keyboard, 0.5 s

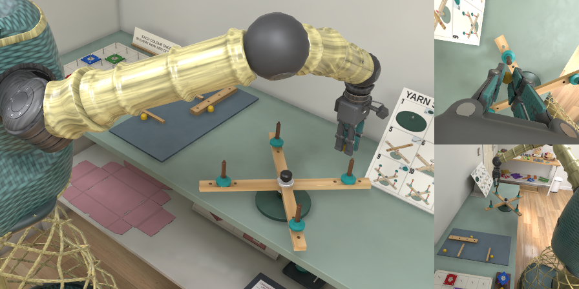R 372 912 1226, 0 100 0, -65 0 -76, 17. Base. Camera 1109, 1 60 80, 100 -2 0

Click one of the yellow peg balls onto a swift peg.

> d9 f2 s6 x17
